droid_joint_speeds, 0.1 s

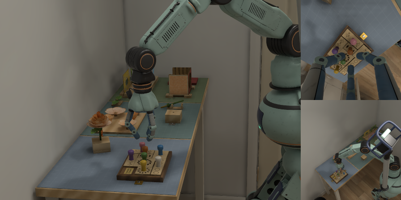R joints -40 45 78 -6 51 -149, 441 387 900, -1 0 -100, -98 -21 1, 33, tips 0 -25 147, 21 12 147, -21 12 146. Torso joints 285. Base. Camera 116 1807 1502, 20 -93 -32, -98 -19 -4

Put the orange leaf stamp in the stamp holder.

[-0.09, -0.33, 0.19, 0.00, 0.14, 0.08, 0.76, 0.000, 0.000, 0.000, 0.000, 0.000, 0.000, 0.000, 0.000, 0.000, 0.000, 0.000, 0.000, 0.00]
